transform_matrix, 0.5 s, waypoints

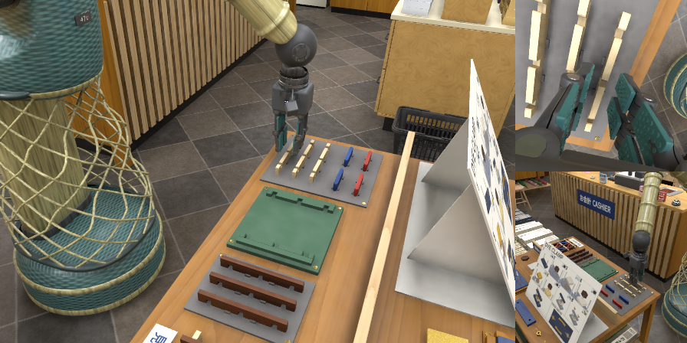R 828 -103 43, 0 0 -100, -100 2 0, 28. Camera 1062 -937 575, -28 76 -58, 93 36 2
matrix: -0.021 -1.000 0.005 0.828 -1.000 0.021 0.004 -0.103 -0.004 -0.005 -1.000 0.043; gripper: 0.028

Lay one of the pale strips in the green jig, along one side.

matrix: -0.018 -1.000 0.005 0.828 -1.000 0.018 0.003 -0.107 -0.003 -0.005 -1.000 0.024
